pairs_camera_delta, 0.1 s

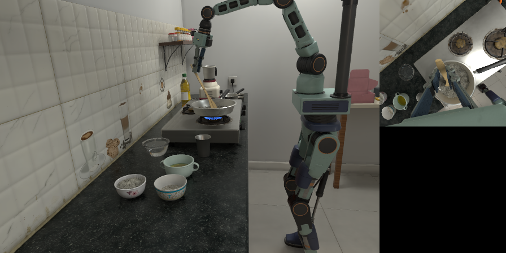R 38 -313 1427, -19 89 42, 57 -25 79, 20. Base. Camera 501, -6 -95 -29

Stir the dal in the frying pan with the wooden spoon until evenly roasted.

position x=-8 y=-8 z=+10 rotation rx=+2.8 ry=-2.5 rz=+0.8 grip=-20 | base forward=+0 left=+0 turn_left=+0.0
